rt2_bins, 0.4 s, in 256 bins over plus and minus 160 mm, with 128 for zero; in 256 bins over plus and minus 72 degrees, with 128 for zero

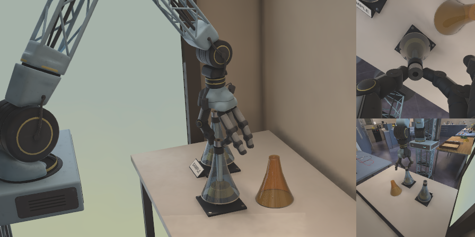R 612 199 228, 0 0 -100, 60 -80 0, 20, tips 0 -23 175, 30 95 176, 0 20 177, -30 107 171. Base. Camera 151 -1280 902, 21 91 -36, 97 -25 -7

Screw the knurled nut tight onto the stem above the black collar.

0 127 128 127 128 128 73 218 128 108 136 128 128 128 128 157 142 128 127 129 128 128 128
